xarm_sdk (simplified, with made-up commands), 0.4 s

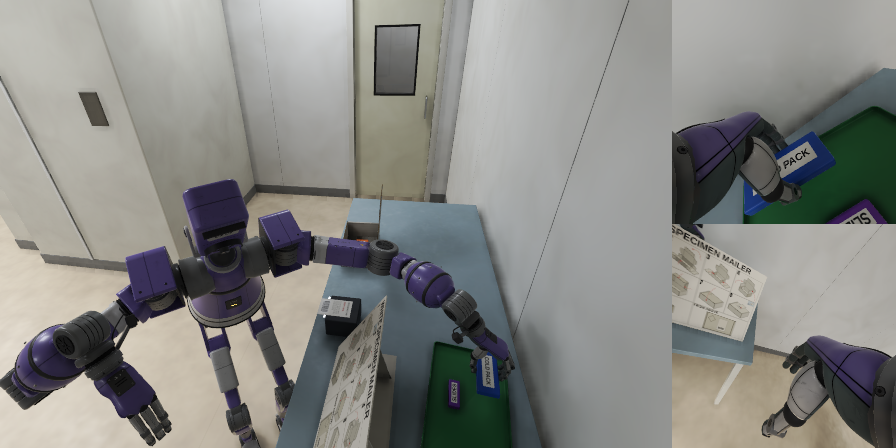R 421 -246 277, 0 0 -100, 91 42 0, 80, tips 15 -1 125, 21 94 125, 4 94 125, -12 95 122. L 619 556 95, 7 -7 -99, -73 -69 0, 54, tips 15 -12 124, 21 -81 125, 4 -80 125, -13 -80 122. Base. Camera 975 -77 995, -75 38 -54, 47 88 -4
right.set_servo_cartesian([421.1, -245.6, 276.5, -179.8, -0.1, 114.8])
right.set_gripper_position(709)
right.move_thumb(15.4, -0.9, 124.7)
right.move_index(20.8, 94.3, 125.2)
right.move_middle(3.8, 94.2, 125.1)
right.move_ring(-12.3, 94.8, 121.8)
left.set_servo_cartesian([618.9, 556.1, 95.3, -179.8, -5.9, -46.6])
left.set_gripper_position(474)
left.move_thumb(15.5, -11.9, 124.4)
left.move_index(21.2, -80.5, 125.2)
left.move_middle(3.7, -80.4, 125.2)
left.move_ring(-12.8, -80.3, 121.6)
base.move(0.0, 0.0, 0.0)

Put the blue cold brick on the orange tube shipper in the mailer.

right.set_servo_cartesian([420.9, -245.8, 276.6, -179.8, -0.1, 114.8])
right.set_gripper_position(710)
right.move_thumb(15.2, -0.9, 124.7)
right.move_index(20.8, 94.4, 125.2)
right.move_middle(3.8, 95.0, 124.9)
right.move_ring(-12.9, 94.5, 121.8)
left.set_servo_cartesian([606.1, 518.9, 184.8, -179.7, -5.9, -49.3])
left.set_gripper_position(341)
left.move_thumb(15.1, -23.8, 123.3)
left.move_index(20.7, -73.7, 124.4)
left.move_middle(3.9, -75.2, 124.2)
left.move_ring(-12.6, -78.4, 121.4)
